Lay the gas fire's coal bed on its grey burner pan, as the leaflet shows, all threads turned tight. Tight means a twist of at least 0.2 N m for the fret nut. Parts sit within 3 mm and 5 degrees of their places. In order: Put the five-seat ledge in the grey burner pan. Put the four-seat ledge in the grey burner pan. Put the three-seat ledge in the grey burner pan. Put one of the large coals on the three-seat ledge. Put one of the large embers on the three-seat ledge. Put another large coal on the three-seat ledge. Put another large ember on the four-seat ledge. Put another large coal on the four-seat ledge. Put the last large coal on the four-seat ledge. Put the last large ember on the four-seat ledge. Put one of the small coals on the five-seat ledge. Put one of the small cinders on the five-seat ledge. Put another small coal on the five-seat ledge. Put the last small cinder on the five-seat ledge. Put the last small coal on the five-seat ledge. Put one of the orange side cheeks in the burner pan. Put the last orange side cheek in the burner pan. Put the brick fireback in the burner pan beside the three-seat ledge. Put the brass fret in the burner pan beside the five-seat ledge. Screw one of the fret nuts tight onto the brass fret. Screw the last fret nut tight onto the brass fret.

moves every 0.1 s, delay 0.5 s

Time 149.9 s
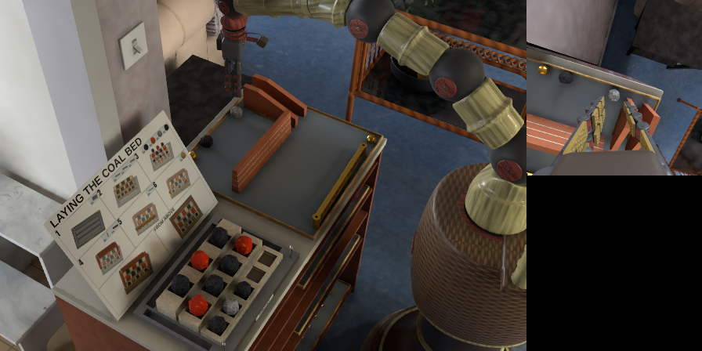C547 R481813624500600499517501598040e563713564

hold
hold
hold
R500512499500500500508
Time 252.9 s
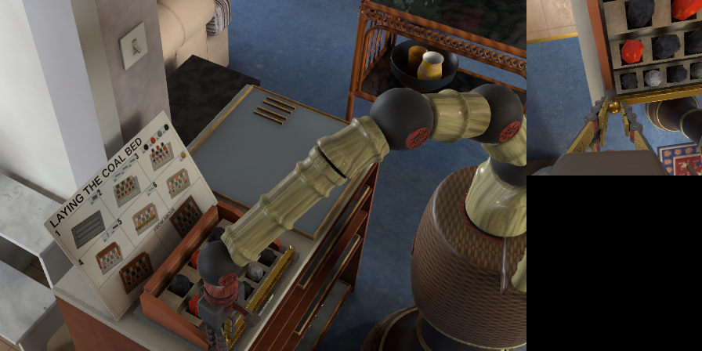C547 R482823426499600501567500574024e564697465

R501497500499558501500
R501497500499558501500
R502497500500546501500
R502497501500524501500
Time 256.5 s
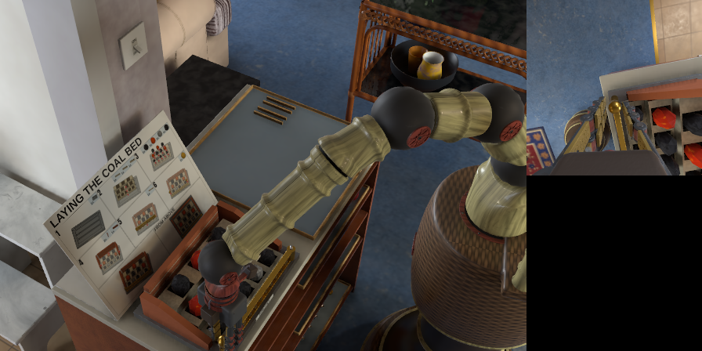C547 R482822425499600500416499554033e564697465

R502497501500443500500
R502497501500442500500
R501498500500442500500
R501499501501442500500
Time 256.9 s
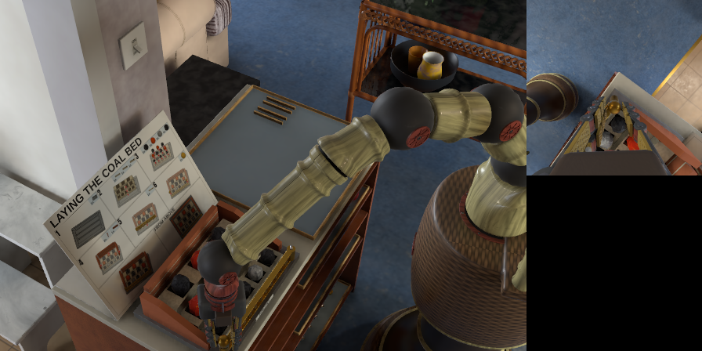C547 R482823425499600500403499476033e564697465

R501498501501446500500
R502497501500465500500
hold
R501498501
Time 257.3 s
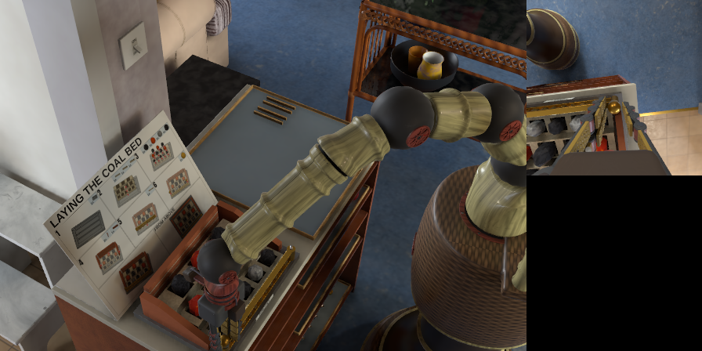C547 R482822426499600499452499412033e564697465

R501498500500500501500
hold
R502498500500500500500
hold
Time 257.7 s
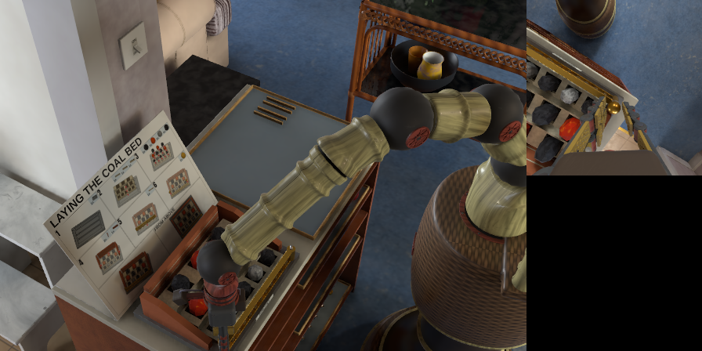C547 R482822426500600500511500401033e564697465

hold
R501498501500500500467
hold
hold
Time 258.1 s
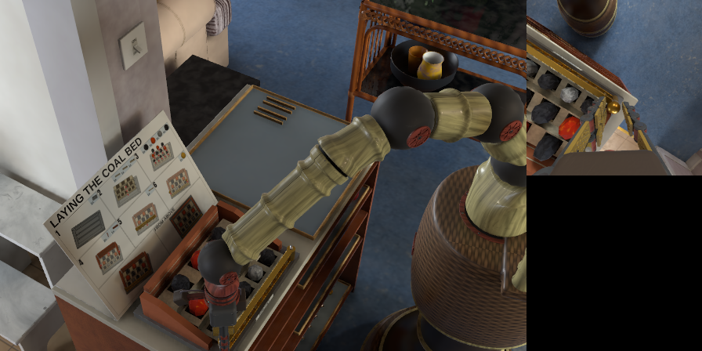C547 R482822425499600500512500401033e564697465

hold
hold
hold
hold
hold
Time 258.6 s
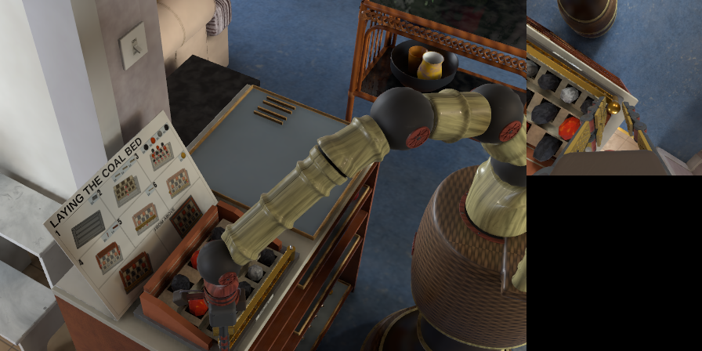C547 R482822426499600500512500401033e564697465

R501498500500504500500
R501498500499523501500
R501498501499543501500
R501498501499555500500
